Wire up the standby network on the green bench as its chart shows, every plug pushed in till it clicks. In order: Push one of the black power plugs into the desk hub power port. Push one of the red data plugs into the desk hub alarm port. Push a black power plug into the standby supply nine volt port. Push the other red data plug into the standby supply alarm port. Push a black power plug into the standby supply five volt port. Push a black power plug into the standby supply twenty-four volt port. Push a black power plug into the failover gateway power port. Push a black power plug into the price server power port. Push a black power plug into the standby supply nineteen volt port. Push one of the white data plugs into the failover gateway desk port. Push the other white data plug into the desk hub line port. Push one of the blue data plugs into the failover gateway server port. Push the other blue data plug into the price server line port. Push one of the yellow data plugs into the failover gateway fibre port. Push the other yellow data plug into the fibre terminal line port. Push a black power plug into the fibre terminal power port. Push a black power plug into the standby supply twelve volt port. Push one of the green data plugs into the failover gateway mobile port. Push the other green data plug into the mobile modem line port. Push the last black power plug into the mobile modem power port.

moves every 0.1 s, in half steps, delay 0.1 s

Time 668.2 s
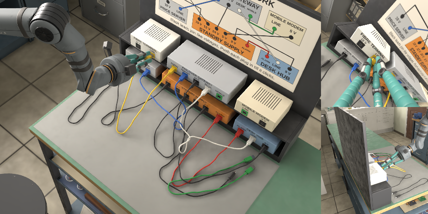C553 R496773516559536572523407528016e431691466

R512500517
R512502517
R514502517
R517502521
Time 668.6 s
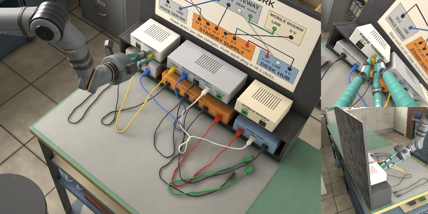C553 R497773517558537572524407528016e431691468

R518502524
hold
R512500517
hold
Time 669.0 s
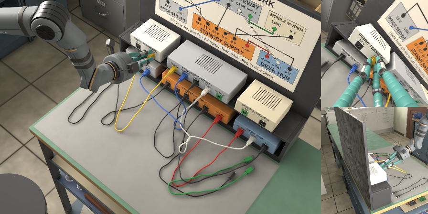C553 R498773518558537572524407529016e432691468

hold
hold
R506500511
R502500505
R497500501
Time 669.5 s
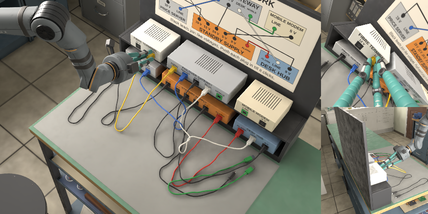C553 R498773518559537572524407528016e431691468

R495500497
hold
hold
hold
hold
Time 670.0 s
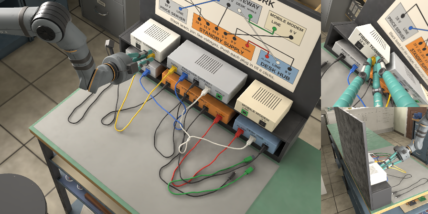C553 R498773518559536572523407528016e431691468

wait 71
R498498499500500500500
hold
hold
hold
R500500500
hold
hold
hold
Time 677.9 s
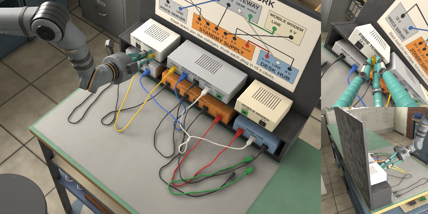C553 R498773518559536572523407528016e431691468

R500500500500500500510
R500500500500500500509
hold
hold
R498500499
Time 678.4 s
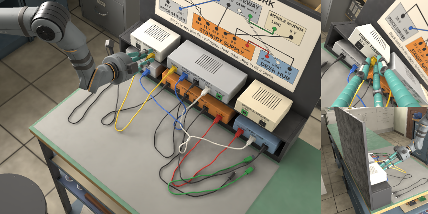C553 R498773518559536572523407528026e431691468

R487492485
R471484467
R457474449500498500500
R447468442
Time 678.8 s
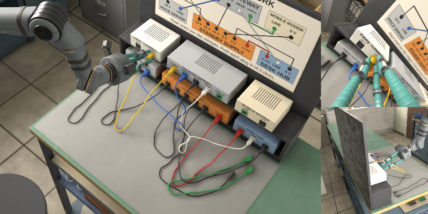C553 R494771513559536572523407528026e429687463

R436472468500496500500
R424486507502494501500
R423510533503492499500
R427534539
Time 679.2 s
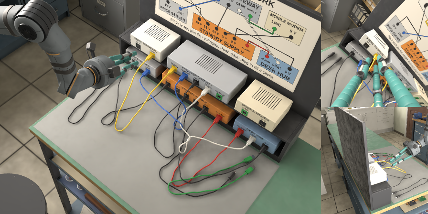C553 R482766507558536573523407528026e424681459

R440560529501494498500
R455576516500494500500
R465584508502494501500
R466588506502494501500
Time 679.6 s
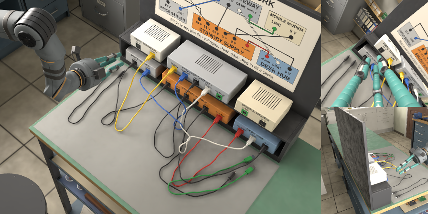C553 R468777514556535575520406529026e423692459

R469586505500496500500
R474582503
R486568502500498500500
R495550502
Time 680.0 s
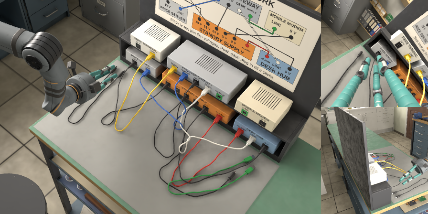C553 R462796515553534578519406528026e424711457

R498530499
R498512499
hold
R500500500
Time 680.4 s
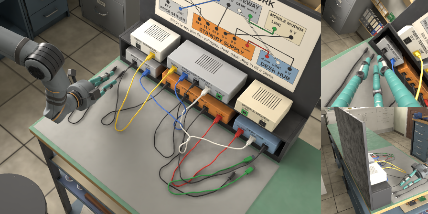C553 R461803515553533578519406528026e424718456

hold
hold
R505500509500500500503
R510500516
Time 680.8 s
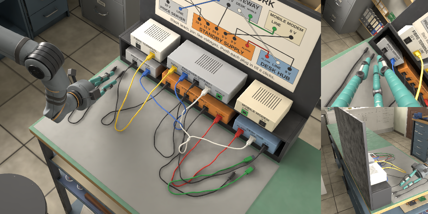C553 R461803515553534578519406528026e424718457

R511500518
R512500517
R512498517498502499500
R514498518
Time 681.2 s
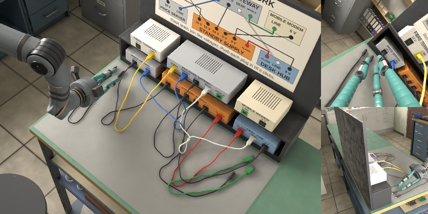C553 R464803519553534578519406528029e424718460

R511500518
R511500518
R512500517
R514500518
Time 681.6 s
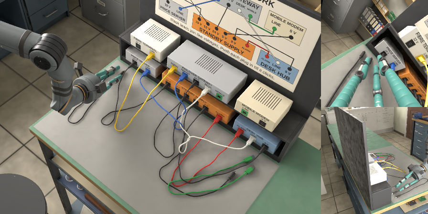C553 R467803523553534577519406529029e425718466

R512506517
R510510516500502500500
R508514511
R506516507
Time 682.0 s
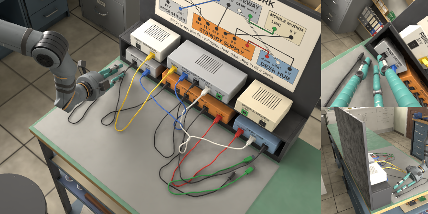C553 R469804526554534577519406528029e426719469

R505520503
R503522504
R502518501
R500514500499500502472
